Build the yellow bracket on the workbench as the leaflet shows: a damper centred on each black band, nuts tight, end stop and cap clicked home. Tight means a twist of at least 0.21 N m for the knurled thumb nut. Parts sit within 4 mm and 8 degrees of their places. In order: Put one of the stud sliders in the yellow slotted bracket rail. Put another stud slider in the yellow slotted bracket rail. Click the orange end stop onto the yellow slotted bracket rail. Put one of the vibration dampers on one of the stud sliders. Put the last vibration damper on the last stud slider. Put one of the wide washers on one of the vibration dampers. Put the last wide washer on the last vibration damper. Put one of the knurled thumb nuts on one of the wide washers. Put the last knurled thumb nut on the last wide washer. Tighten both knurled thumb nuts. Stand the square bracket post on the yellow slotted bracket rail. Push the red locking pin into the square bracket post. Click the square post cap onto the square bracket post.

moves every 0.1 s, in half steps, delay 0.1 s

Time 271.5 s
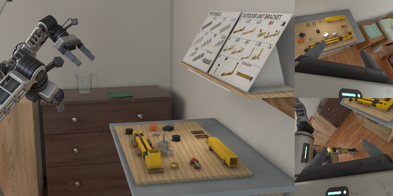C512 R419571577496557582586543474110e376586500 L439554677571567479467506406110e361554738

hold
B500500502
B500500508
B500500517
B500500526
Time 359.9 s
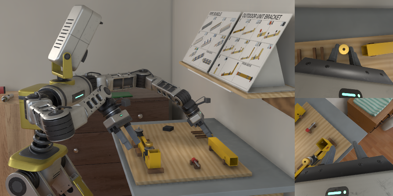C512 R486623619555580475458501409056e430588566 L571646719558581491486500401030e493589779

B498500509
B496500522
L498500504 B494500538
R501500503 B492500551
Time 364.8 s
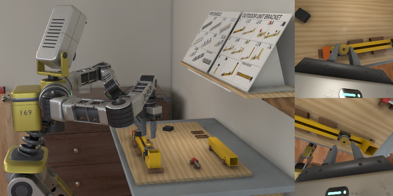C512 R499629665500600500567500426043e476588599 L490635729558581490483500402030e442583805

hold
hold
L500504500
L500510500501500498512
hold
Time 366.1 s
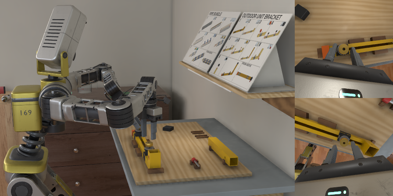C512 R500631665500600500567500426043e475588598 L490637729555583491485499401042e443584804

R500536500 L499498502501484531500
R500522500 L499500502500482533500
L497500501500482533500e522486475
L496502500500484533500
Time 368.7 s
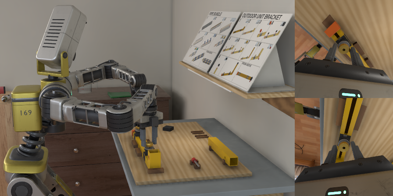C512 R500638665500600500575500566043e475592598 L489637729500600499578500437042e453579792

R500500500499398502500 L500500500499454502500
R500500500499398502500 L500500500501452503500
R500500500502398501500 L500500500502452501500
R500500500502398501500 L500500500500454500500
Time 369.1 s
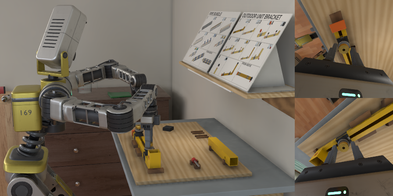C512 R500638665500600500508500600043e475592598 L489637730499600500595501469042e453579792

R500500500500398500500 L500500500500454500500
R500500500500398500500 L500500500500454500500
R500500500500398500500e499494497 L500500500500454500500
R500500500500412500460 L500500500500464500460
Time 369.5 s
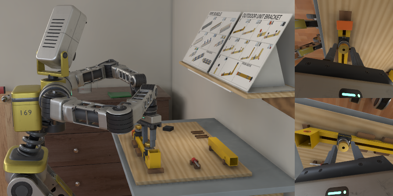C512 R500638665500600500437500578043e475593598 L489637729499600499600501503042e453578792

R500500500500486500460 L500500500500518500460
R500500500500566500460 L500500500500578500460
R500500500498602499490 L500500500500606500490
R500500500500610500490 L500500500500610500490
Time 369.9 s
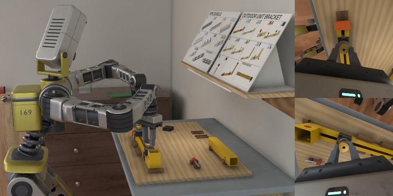C512 R500638665500600500443500582030e475592598 L489637730499600500597501476031e453579792

R500502500500612500490 L500500500498610499490
R500500500500612500500 L500500500498610499500e500504500
R500500500500610500500e499494497 L500500500498610499500
R500500500500610500500 L500500500498612499500
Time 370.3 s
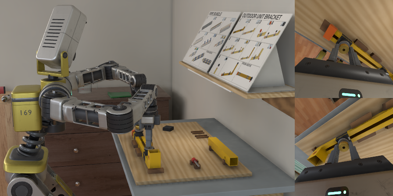C512 R500638665500600500522500598030e475592598 L489637730499600500549500413031e454580792

R500500500500610500500 L500500500498612499500
R500500500500610500500 L500500500500610500500
R500500500500610500500 L500500500500610500500
R500500500500612500500 L500500500498610499500
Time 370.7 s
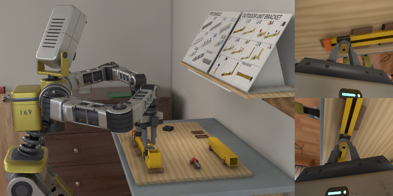C512 R500638665500600500586500551030e475592598 L489637730499600500469500405031e454582793

R499500502500612500500 L500500500498610499500
R499500502498610499500e500494500 L500500500500612500500e501500498
R500502500500610500500 L500500500500612500500
R500502500500610500500 L500500500500610500500
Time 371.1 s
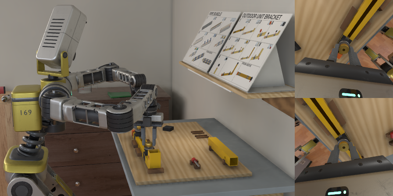C512 R500638665500600500596500471030e475592598 L489638729500600500409500459031e454583793

R500500500500610500500 L500500500500610500500
R500500500500612500500 L500500500500610500500
R500500500500612500500 L500500500498610499500
R500500500498610499500 L500500500498612499500e500502500
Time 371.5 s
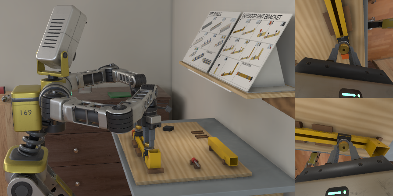C512 R500638665500600500543500410030e475592598 L489638729500600500408500539031e454584792

R500500500498610499500 L500500500500612500500
R500500500500610500500 L500500500500610500500
R500500500500612500500e499494497 L502500501500610500500
R500500500500612500500 L502500501500610500500
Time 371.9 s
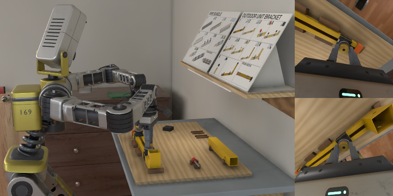C512 R500638665500600500463500407030e475592598 L489638729500600500467500594031e454585793

R500500500500610500500 L502500501500610500500
R500500500500610500500 L500500500500612500500
R500500500500610500500 L500500500499612497500
R500500500500596500512 L500500500499596497512
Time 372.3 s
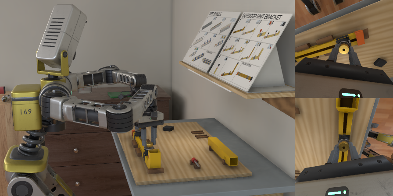C512 R500638665500600500406500465030e475592598 L489638730499600499547501588031e454586793

R500500500500520500500 L502500501500518500500
R500500500500436500500 L500500500502436501500e502490496
R500500500500396500500e499494497 L500500500502398501500
R500500500500390500500 L500500500500390500500
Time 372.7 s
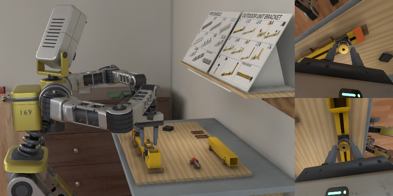C512 R500638665500600500408500461042e475592598 L489638730500600500543500590043e454586793

R500500500500390500500 L500500500500388500500
R500502500499390502500 L498502499500388500500
R500500500500390500500 L500500500500390500500
R500500500500390500500 L500500500500390500500
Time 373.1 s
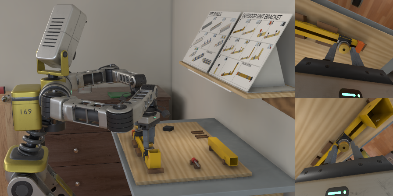C512 R500638665499600500466500406042e475592598 L489638729500600500463500593043e454585793

R500500500500388500500 L500500500500390500500
R500500500500388500500 L500500500500390500500
R500500500500390500500 L500500500500390500500e497488501
R500500500500390500500e499494497 L500500500500390500500
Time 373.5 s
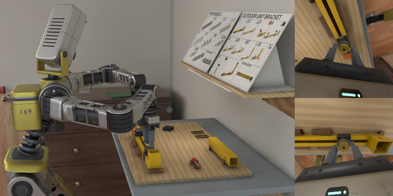C512 R500638665500600500547500412042e475592598 L489638730500600500407500536043e454585793

R500498500500390500500 L500498500499388502500
R500498500500390500500 L500498500499388502500
R500504500499390502500 L500502500502390501500
R500500500499390502500 L500500500502390501500
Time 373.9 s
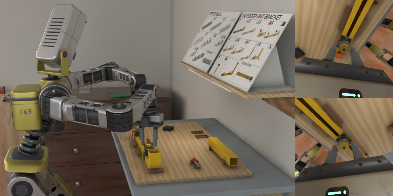C512 R500638665500600500597500474042e475591598 L489638730499600499411499455043e454582793

R500500500502390501500 L500500500500390500500
R500500500502388501500 L500500500500390500500
R500500500500388500500 L500500500500390500500
R500500500500390500500 L500500500500390500500
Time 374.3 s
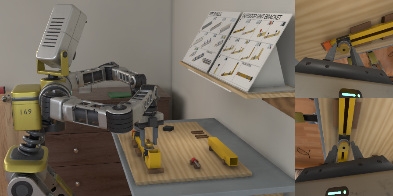C512 R500638665500600500584500554042e475592598 L489638730500600499472499404043e454582793

R500500500500390500500 L500500500502390501500
R500500500500390500500 L500500500502390501500
R500500500500390500500 L500500500500388500500e498490499
R500500500500390500500e499494497 L500500500500388500500
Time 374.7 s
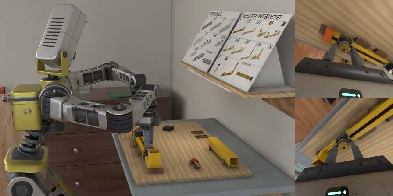C512 R500638665500600500517500598042e475593598 L489638729500600500552500415043e454581792

R500498500499390502500 L500500500500390500500
R500498500500390500500 L500500500500390500500
R500502500500388500500 L500500500501390503500
R500500500500396500500 L500500500501398503500
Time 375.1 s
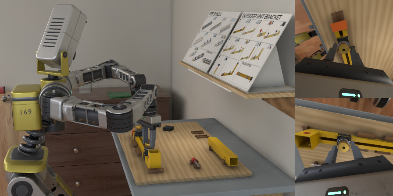C512 R500638665500600500439500579042e475592598 L489638730500600499598500481043e453579793

R500500500500436500500 L500500500500436500500
R500500500500478500500 L500500500500476500500
hold
R500500500500500500500
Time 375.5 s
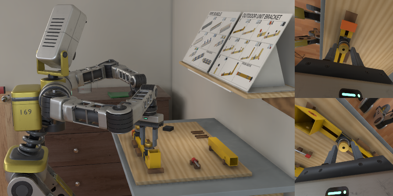C512 R500638665500600500413500550042e475592598 L489638729499600500598501520043e453578792

hold
R500500500500508500460 L500500500500508500460
R500500500500546500460 L500500500500546500460
R500500500500586500469 L500500500498588499465
R500500500500606500500 L500500500498606499500
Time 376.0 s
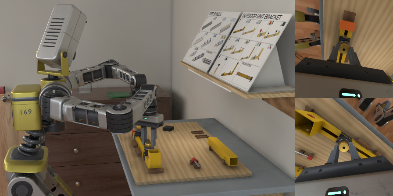C512 R500638665500600500421500562031e475592598 L489638729499600500600501506030e454579792

R500500500500610500500e502494501 L500500500501610498500e500502500
R500500500500612500500 L500500500501610498500
R500500500500612500500 L500500500498610499500
R500500500500610500500 L502500501498610499500
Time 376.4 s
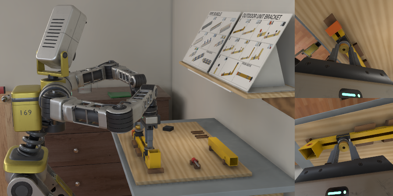C512 R500638665500600500491500600031e475592598 L489638729500600500573500432030e454580792

R500500500500610500500 L502500501498610499500
R500500500500610500500 L502500501500610500500e499502502
R500500500498612499500 L500500500501612498500
R500500500498612499500e502492501 L501500498499612497500
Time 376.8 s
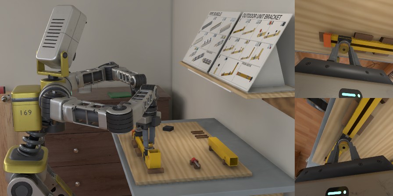C512 R500638665500600500567500574031e475592598 L489638730499600500500500400030e454582793

R500500500500610500500 L502500501498610499500e499504502
R500500500500610500500 L502500501500610500500
R500502500500610500500 L500500500498610499500
R500500500500610500500 L500500500498610499500
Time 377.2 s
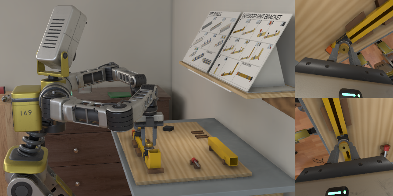C512 R500638665500600500600500501031e475591598 L489638730499600500426499433030e454583793

R500500500500612500500 L500500500500610500500
R500500500500612500500 L500500500500612500500
R500500500500610500500 L500500500498612499500
R500500500500610500500 L500500500498610499500e501500498
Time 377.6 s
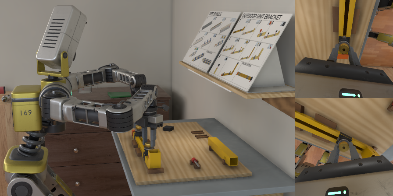C512 R500638665500600500568500427031e475591598 L489638730499600500400499509030e454584793

R500500500500610500500 L500500500500610500500
R500500500500610500500 L500500500500610500500
R500500500500612500500 L500500500500610500500
R500500500500612500500 L500500500500610500500
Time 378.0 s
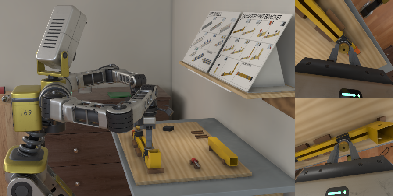C512 R500638665500600500493500400031e475592598 L489638730500600500439500579030e454585793

R500500500500610500500 L500500500500610500500
R500500500500610500500 L500500500500612500500e500498500
R500500500500610500500 L500500500500612500500
R500500500500612500500 L500500500500610500500
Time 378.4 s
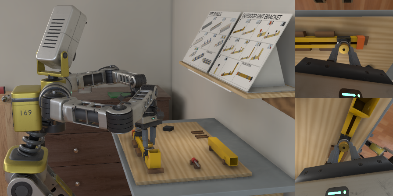C512 R500638665500600500422500438031e475592598 L489638729500600500517500599030e454586793

R500500500500596500512e499494497 L500500500500594500513
R500500500500518500500 L500500500500518500500
R500500500500436500500 L500500500500438500500
R500502500500398500500 L500500500500398500500
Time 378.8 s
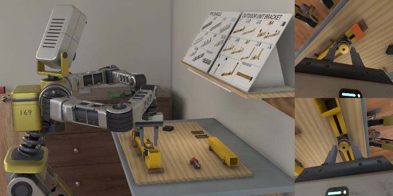C512 R500638665500600500401500488043e475592598 L489638729500600500565500576043e454586793

R500500500500390500500 L500500500500390500500
R500500500500390500500 L500500500500388500500e501494498
R500500500500390500500 L500500500500388500500
R500500500500390500500 L500500500499390502500
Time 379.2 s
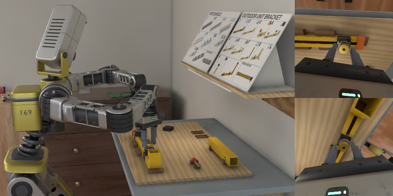C512 R500638665500600500439500421043e475592598 L489638729500600500492500600043e454586793

R500500500500388500500 L499500502499390502500e497492501
R500500500500388500500e500498500 L499500502502390501500
R500498500500390500500 L500500500502390501500
R500498500500390500500 L501500498500390500500
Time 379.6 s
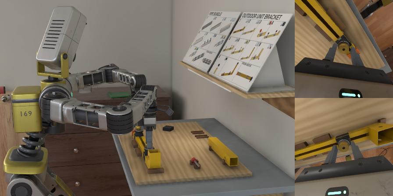C512 R500638665500600500518500402043e475593598 L489638730499600500421500562043e454584793

R500504500500390500500 L500502500500390500500
R500500500500390500500 L500500500500390500500
R500500500500390500500 L500500500500388500500
R500500500500390500500e500494500 L500500500500388500500
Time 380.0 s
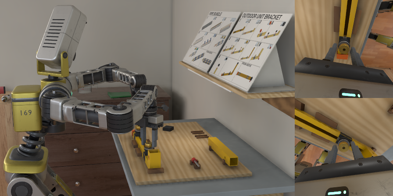C512 R500638665500600500584500446043e475592598 L489638729500600499401499484043e454583793

R500500500500388500500 L500500500502390501500
R500498500500388500500 L500500500502390501500
R500500500499390502500 L500500500500390500500
R500500500499390502500 L500500500500390500500
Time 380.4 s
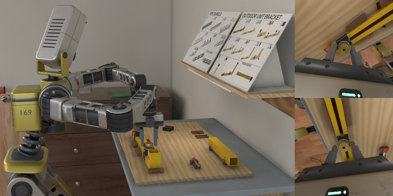C512 R500638665500600500597500526043e475592598 L489638730499600500445500416043e454583792

R500500500500390500500 L500500500500390500500
R500500500500390500500 L500498500500390500500e497486501
R500500500500390500500 L500498500500390500500
R500500500499390502500 L500500500502388501500
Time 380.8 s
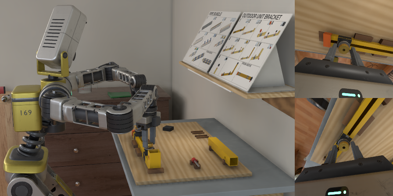C512 R500638665500600500547500588043e475592598 L489638729500600499524499403043e453581793

R500500500499390502500e499494497 L500502500502388501500
R499500502500388500500 L500500500500390500500
R500500500500388500500 L500500500500390500500
R500502500500390500500 L500500500500390500500
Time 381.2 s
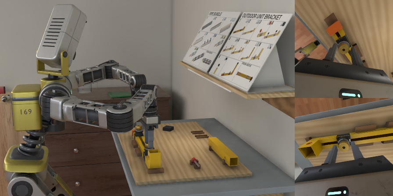C512 R500638665500600500466500594043e475592598 L489638729500600500588500453043e454579792

R502500501500398500500 L500500500500398500500
R500500500500436500500 L500500500500436500500
R500500500500476500500 L500500500499476502500
hold
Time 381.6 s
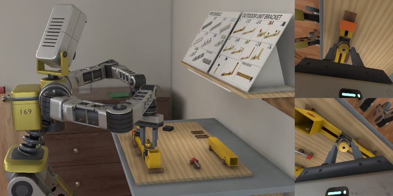C512 R500638665500600500414500551043e475592598 L489638730500600500598500519043e453579792

hold
R500500500500548500460 L500500500500546500460
R500500500500594500460 L500500500500592500460
R500500500500610500460 L502500501501610498469
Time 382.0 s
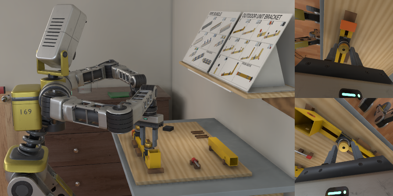C512 R500638665500600500421500561043e475592598 L489638729499600499600501508031e453579792

R500500500500610500500e502492501 L500500500499610497500
R500500500500610500469 L500500500498610499500e501504498
R500500500500610500500e501500503 L502500501500612500500
R500500500500610500500 L500500500500612500500
